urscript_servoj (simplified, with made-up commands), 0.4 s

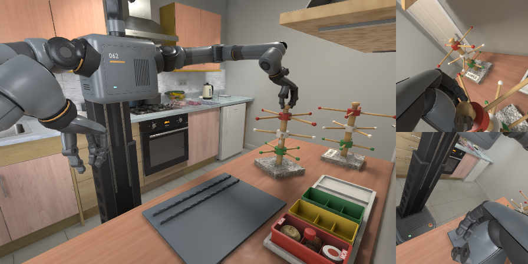R joints 11 83 -22 101 -62 86 79, 387 -299 258, 0 0 -100, -40 91 0, 22, tips 17 28 123, 25 67 125, 6 66 125, -13 40 66. L joints 59 88 -58 86 -122 80 -101, 587 490 321, -1 4 -100, -45 -89 -3, 25, tips 17 -26 123, 25 -67 124, 6 -68 125, -13 -40 63. Torso joints 833. Base. Camera 872 -457 474, -62 72 -30, 76 65 0
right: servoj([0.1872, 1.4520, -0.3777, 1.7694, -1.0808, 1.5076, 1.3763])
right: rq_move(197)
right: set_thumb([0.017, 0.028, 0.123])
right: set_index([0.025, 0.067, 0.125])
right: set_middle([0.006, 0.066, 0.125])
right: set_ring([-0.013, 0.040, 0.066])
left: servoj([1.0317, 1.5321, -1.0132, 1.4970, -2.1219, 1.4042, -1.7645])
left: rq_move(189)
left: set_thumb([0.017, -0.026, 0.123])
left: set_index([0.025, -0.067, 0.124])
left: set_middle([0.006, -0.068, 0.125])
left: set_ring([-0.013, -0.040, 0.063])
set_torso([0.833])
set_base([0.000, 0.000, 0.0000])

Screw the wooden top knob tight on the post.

right: servoj([0.1870, 1.4520, -0.3776, 1.7683, -1.0810, 1.5077, 1.3750])
right: set_thumb([0.017, 0.027, 0.124])
left: servoj([0.9094, 1.6917, -0.9922, 1.5413, -1.8602, 0.9700, -2.3599])
left: rq_move(230)
left: set_thumb([0.019, -0.049, 0.116])
left: set_index([0.024, -0.058, 0.122])
left: set_middle([0.006, -0.055, 0.120])
left: set_ring([-0.013, -0.040, 0.059])
set_base([0.000, 0.000, -0.0001])
